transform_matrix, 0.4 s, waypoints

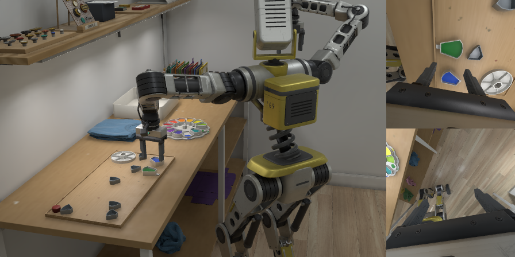R 340 -317 1154, 0 0 -100, 0 -100 0, 110. L 223 419 845, 1 0 -100, 80 59 0, 66. Base. Camera -1305 1032 1588, 83 -43 -36, -47 -88 -2
right matrix: 1.000 0.000 0.001 0.340 0.000 -1.000 0.001 -0.317 0.001 -0.001 -1.000 1.154; gripper: 0.110
left matrix: -0.595 0.804 0.006 0.223 0.804 0.595 -0.002 0.419 -0.005 0.004 -1.000 0.845; gripper: 0.066
base: 0.000 0.000 0.000

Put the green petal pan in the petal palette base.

right matrix: 1.000 0.000 0.000 0.341 0.000 -1.000 0.001 -0.317 0.000 -0.001 -1.000 1.154
left matrix: -0.691 0.722 -0.002 0.193 0.722 0.691 0.001 0.447 0.002 0.000 -1.000 0.837
